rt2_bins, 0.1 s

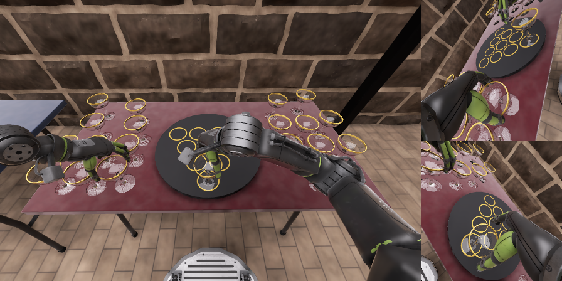R 389 7 135, -1 1 -100, 90 44 -1, 96, tips 15 -12 123, 24 104 125, 6 106 126, -10 40 66, -22 39 60. L 380 310 108, 1 1 -100, -77 63 -1, 81, tips 15 1 125, 24 -94 125, 6 -95 125, -10 -42 56, -22 -42 51. Base. Head 0 48. Camera 100 2 545, 67 0 -74, 0 -100 0

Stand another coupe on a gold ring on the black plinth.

0 128 115 132 128 128 130 0 128 128 128 128 128 128 128 128 128 128 128 128 128 128 128 130 123 137 128 128 130 81 128 128 128 128 128 128 128 128 128 128 128 128 128 128 128 128 128 128 128 128
